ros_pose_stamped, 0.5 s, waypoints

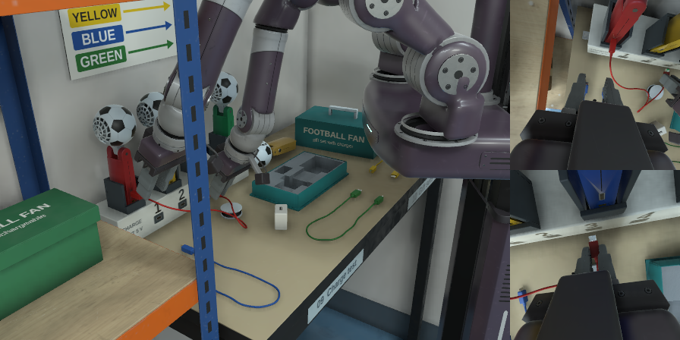R 476 -33 46, 44 -24 -87, -49 -87 -1, 15. L 555 188 162, 43 -26 -87, -50 -86 1, 32. Base. Camera 278 977 553, 10 -91 -41, -99 -10 -2
right_pose: {position: {x: 0.4765, y: -0.0329, z: 0.0459}, orientation: {x: 0.934, y: -0.248, z: 0.252, w: 0.060}}
right_gripper: {position: 0.0148}
left_pose: {position: {x: 0.5546, y: 0.1880, z: 0.1622}, orientation: {x: 0.933, y: -0.252, z: 0.249, w: 0.070}}
left_gripper: {position: 0.0319}
base: {forward: 0.0000, left: 0.0000, turn_left: 0.000}

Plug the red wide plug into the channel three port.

right_pose: {position: {x: 0.4826, y: -0.0413, z: 0.0399}, orientation: {x: 0.934, y: -0.248, z: 0.251, w: 0.056}}
right_gripper: {position: 0.0000}
left_pose: {position: {x: 0.5549, y: 0.1883, z: 0.1617}, orientation: {x: 0.933, y: -0.251, z: 0.248, w: 0.070}}
base: {forward: 0.0000, left: 0.0001, turn_left: 0.000}
